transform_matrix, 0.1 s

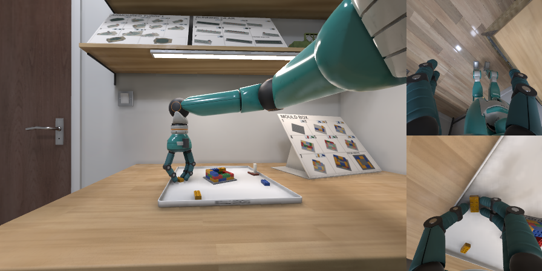R 542 -344 20, 0 -1 -100, -6 -100 1, 19, tips 0 -19 145, 12 18 146, -12 18 146. L 470 156 219, 0 0 -100, 0 -100 0, 126, tips 0 75 145, 12 -74 147, -12 -74 147. Base. Head -46 0. Camera 158 -64 161, 70 -72 0, -72 -70 0
right matrix: 0.998 -0.065 0.000 0.542 -0.065 -0.998 -0.008 -0.344 0.001 0.008 -1.000 0.020; gripper: 0.019; thumb: 0.000 -0.019 0.145; index: 0.012 0.018 0.146; middle: -0.012 0.018 0.146
left matrix: 1.000 0.001 0.000 0.470 0.001 -1.000 -0.001 0.156 0.000 0.001 -1.000 0.219; gripper: 0.126; thumb: 0.000 0.075 0.145; index: 0.012 -0.074 0.147; middle: -0.012 -0.074 0.147
base: 0.000 0.000 0.000
head: -0.800 -0.001

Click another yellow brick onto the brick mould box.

right matrix: 0.998 -0.065 -0.002 0.541 -0.065 -0.998 -0.011 -0.345 -0.001 0.011 -1.000 0.019; gripper: 0.012; thumb: 0.000 -0.015 0.145; index: 0.012 0.014 0.146; middle: -0.012 0.013 0.146
head: -0.798 -0.001
